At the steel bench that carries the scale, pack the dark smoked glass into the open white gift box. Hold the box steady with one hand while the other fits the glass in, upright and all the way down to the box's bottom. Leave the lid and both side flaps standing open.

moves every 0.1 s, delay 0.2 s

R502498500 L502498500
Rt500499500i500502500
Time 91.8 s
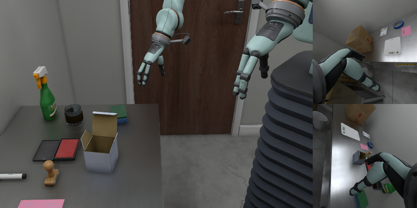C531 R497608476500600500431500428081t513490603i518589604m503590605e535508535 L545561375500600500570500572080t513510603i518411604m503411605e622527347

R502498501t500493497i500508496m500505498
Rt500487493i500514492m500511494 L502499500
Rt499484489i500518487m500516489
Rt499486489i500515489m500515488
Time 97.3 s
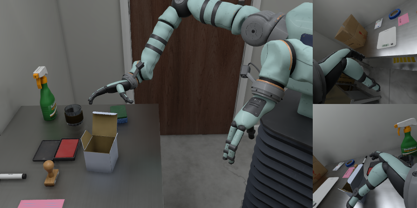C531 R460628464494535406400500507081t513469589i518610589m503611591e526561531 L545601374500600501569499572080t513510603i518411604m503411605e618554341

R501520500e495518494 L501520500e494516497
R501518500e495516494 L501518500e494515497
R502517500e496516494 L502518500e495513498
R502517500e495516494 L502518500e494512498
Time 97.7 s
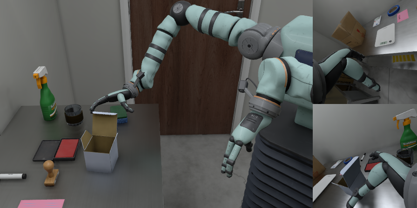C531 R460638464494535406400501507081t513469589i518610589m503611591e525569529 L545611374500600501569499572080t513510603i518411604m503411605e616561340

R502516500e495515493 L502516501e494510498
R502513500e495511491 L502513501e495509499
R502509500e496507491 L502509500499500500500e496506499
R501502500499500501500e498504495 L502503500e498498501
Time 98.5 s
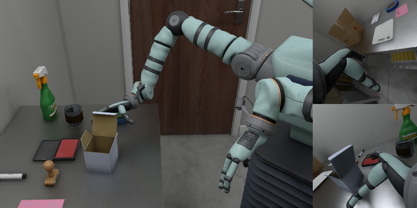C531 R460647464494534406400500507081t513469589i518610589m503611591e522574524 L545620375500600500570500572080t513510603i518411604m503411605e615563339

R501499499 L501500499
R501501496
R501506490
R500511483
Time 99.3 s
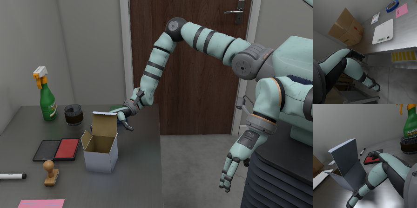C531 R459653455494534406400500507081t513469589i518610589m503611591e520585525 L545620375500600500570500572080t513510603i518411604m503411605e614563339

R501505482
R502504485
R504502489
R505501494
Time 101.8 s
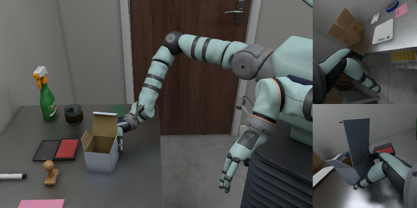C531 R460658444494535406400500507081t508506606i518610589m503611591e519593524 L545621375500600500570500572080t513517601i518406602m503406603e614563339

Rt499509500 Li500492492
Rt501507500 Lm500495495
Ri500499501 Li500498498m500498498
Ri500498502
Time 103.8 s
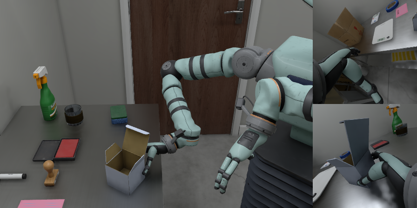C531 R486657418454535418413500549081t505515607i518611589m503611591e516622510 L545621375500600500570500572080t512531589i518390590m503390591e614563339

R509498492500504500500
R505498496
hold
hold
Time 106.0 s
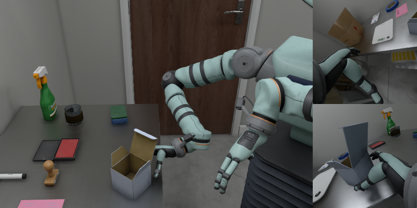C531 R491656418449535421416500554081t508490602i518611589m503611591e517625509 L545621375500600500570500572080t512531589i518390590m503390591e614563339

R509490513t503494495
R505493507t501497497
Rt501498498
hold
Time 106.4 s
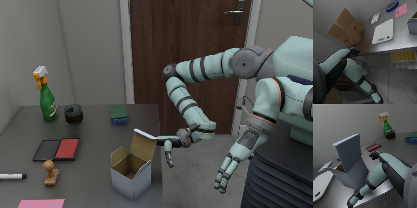C531 R495652425449535421416500554081t512471591i518610590m503611591e518621513 L545620375500600500570500572080t512531589i518390590m503390591e614563339

hold
R502498500i499499501m500499501
Rt500503504i498495505m500487505
Rt500510509i496488510m500450502
Rt501516512i496481513m501433482
Rt501516510i497485509m502446468
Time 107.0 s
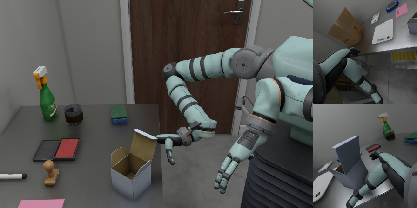C531 R496652425449535421416500554081t513471591i517607593m503602594e518621513 L545621375500600500570500572080t512531589i518390590m503390591e614563339

Rt501511506i499490505
Rt499506503i499496502
Rm500498495
Rm500499497
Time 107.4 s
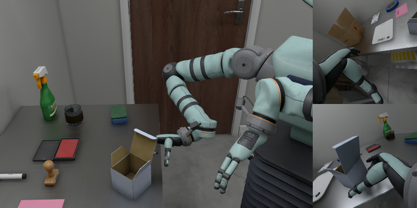C531 R496652425449535421416500554064t514488603i513590603m505538567e518621513 L545621375500600500570500572080t512531589i518390590m503390591e614563339

R495497504502499500500t500502501i500498501 L498501502502500502500
R484495512505496499500t500502501 L491505505504500505500
R474493520509493499500 L486508507506500508500
R466491526511492499500 L483510509508500510500
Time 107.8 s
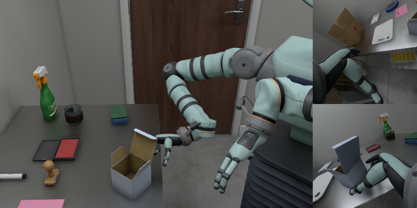C531 R493652426450537421415499553059t513490603i513587604m505537563e517615516 L544621375498600502570500572080t512531589i518390590m503390591e613565339

R462489530513491498500 L483511509509500510500
R461488531514491498500 L483510509509500510500
R462487531513491499500 L484510508508499510500
R463486532513491499500 L484511508508499510500
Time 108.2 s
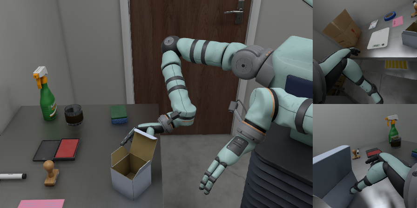C531 R478649438462551423409493541057t513492604i513586605m505537563e518585522 L535626380485598514569501572080t512531589i518390590m503390591e611575338

R463487533514491499500 L483511509509500510500
R464487533515491499500 L483511509509500510500
R465486533515491499500 L484511509509500510500
R465487534515491499500 L485511509509500510500
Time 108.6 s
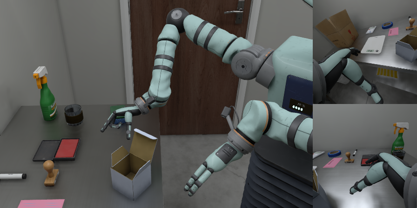C531 R461644452473567431404488526057t513492604i513586605m505537563e523566521 L527632384471592526569501573080t512531589i518390590m503390591e609585338

R466487534515491499500 L485511509509500510500
R468488533515491499500 L484511509509500510500
R469489532515491499500 L485511509509500510500
R471490532515491500500 L485510509509500510500
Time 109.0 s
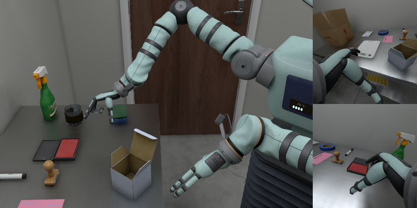C531 R445640467483582445401486509057t513492604i513586605m505537563e525563520 L519637388458583538569501573080t512531589i518390590m503390591e608597339

R474490531515490500500 L486511509509500509500
R476492528515490500500 L486511509509499509500
R478494527515491500500 L486510509509499510500
R480495526515492500500e488533501 L487510510509500510500
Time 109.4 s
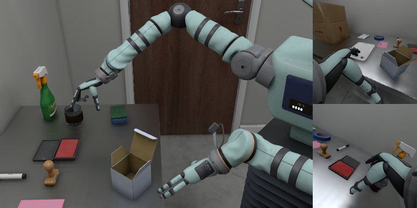C531 R431637481491592462401487490057t513492604i513586605m505537563e521570521 L511642393448570549568500573080t512531589i518390590m503390591e608609342

R482497522515492500500e486530494 L487511510509500510500
R485500518515491500500e485530489 L487511510509500510500
R488503515515491499500 L488511509509500510500
R490505512516491499500 L489511510508500510500
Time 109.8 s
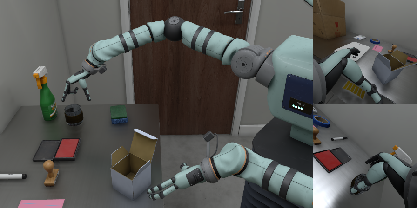C531 R422636492496598483404491475057t513492604i513586605m505537563e516583520 L504647397439555557568500573080t512531589i518390590m503390591e608620349

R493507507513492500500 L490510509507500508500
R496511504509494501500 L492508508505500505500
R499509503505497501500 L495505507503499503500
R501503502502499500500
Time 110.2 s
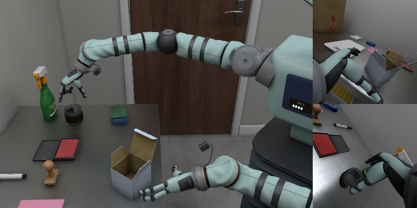C531 R417640498498600503408499462057t513492604i513586605m505537563e512591513 L498652402433540563569500573080t512531589i518390590m503390591e608630357

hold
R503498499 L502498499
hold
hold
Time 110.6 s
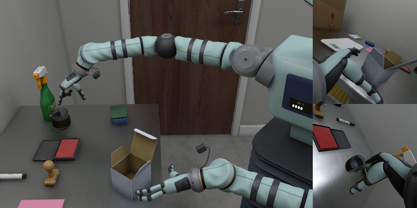C531 R417642498498600506408500460057t513492604i513586605m505537563e511592512 L497653403432538563568500573080t512531589i518390590m503390591e608631359

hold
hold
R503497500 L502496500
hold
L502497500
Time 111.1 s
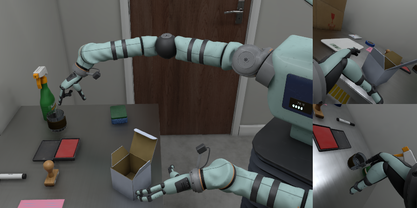C531 R417642498498600506408500460057t513492604i513586605m505537563e511592512 L497653403432538563568500573080t512531589i518390590m503390591e608631358

hold
hold
R497498495506498504500 L498500503
R490499490511495507500 L495502506
R488500487513495507500 L493503507
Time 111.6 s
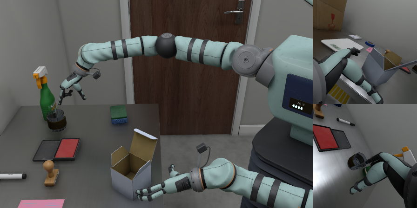C531 R416642498495599509409500459057t513492604i513586605m505537563e511592512 L497653404432537563568500573080t512531589i518390590m503390591e608631359

R488500487513495507500 L492503507
R488499487513495508500 L493503507
R488500488513495508500 L494503507
R487503487511496507500 L496502507
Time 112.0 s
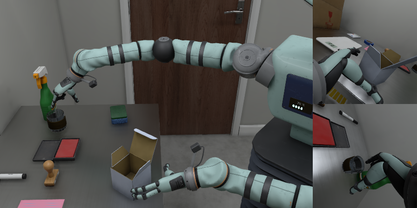C531 R409643493483595528412499452057t513492604i513586605m505537563e508594505 L493655407432537563568500573080t512531589i518390590m503390591e605631365

R487506487508497505500 L497501506e493496509
R493512492505498503500 L497501506e492495507
R499517497 L498500505e493495506
R501515500 L500499505e495496504
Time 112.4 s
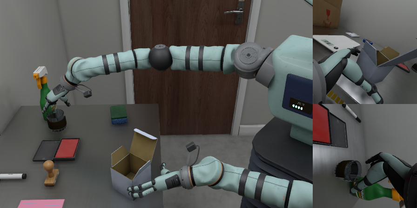C531 R403647488475589539415499447057t513492604i513586605m505537563e505599496 L490656409432537563568500573080t512531589i518390590m503390591e602631368

R503510500 L502498504e497496503
R504504499 Le498497502
hold
hold
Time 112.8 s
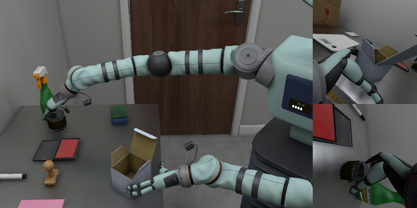C531 R402652488475589539415499447057t513492604i513586605m505537563e504602493 L490657411432537563568500573080t512531589i518390590m503390591e601629369

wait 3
R504497500
hold
R504497500
hold
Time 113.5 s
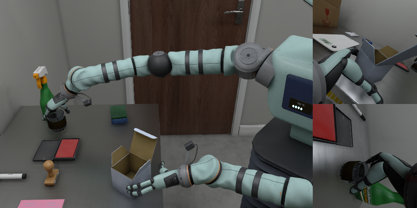C531 R402652488475589539415499447057t513492604i513586605m505537563e505602493 L490657411432538563568500573080t512531589i518390590m503390591e601629369

hold
R504499500t500503501i500496501
R504501500t500505501i500494501
hold
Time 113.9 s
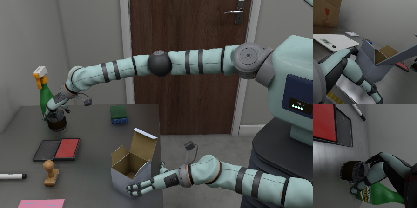C531 R403652488475589539415499447057t513492604i513586605m505537563e505602494 L490657411432538563568500573080t512531589i518390590m503390591e601629369

Rt500504500i500496500
Rt500503499i500497499
Ri500497500
Rt500503500i500496500
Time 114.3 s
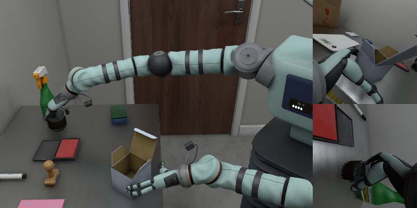C531 R403653488475589539415499447048t513498605i513580606m505537563e505602494 L490657411432538563568500573080t512531589i518390590m503390591e601629369

Rt499505500i499495500
Rt499506500
Rt500501500i500499500 Lt495497503
Rt500507501i501493501m500500499 Lt495494505
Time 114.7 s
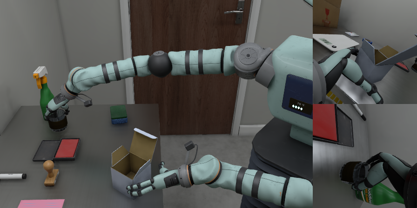C531 R403653488475589539415499447042t513502604i512576605m505537563e505602494 L490657411432538563568500573080t512531589i518390590m503390591e601629369

Rt500513500i501486500m500500497 Lt496492506
Rt501517500i501483500 Lt498495504
Ri501484499m500500497 Lt500492505
Rt501517499i501483499m500500497 Lt501492505
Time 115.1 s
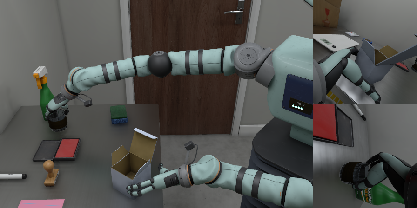C531 R403653488475589539415499447040t513503605i513574606m505537560e505602494 L490657411432538563568500573080t507524595i518390590m503390591e601629369

Lt501492505
Rm500500497 Lt500492504
Lt498491504
Lt496491503
